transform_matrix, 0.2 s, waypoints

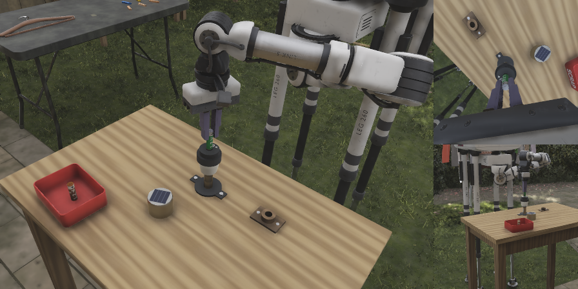R 627 -12 167, 1 0 -100, 95 -33 1, 13. Base. Camera 1115 430 637, -60 -52 -61, -67 74 4
matrix: 0.326 0.945 0.006 0.627 0.945 -0.326 -0.004 -0.012 -0.001 0.007 -1.000 0.167; gripper: 0.013
base: 0.000 0.000 0.000

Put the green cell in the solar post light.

matrix: 0.325 0.946 0.005 0.627 0.946 -0.325 -0.006 -0.012 -0.004 0.006 -1.000 0.157; gripper: 0.000
